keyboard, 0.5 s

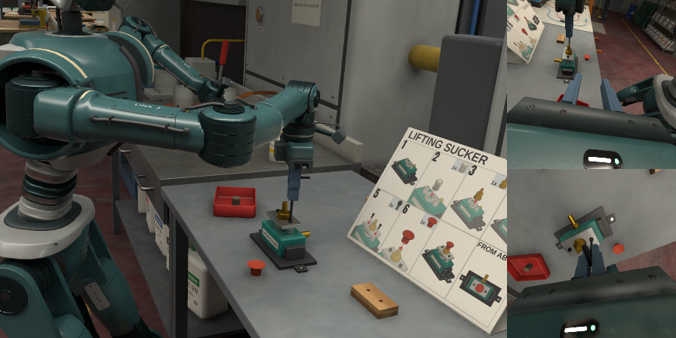R 103 398 1064, 0 100 1, 13 1 -99, 4. L -61 346 1308, 22 35 -91, -97 0 -23, 36. Base. Camera 547, 1 31 95, 100 -5 0

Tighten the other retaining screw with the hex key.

R> a1 w2 q64 l1 x4
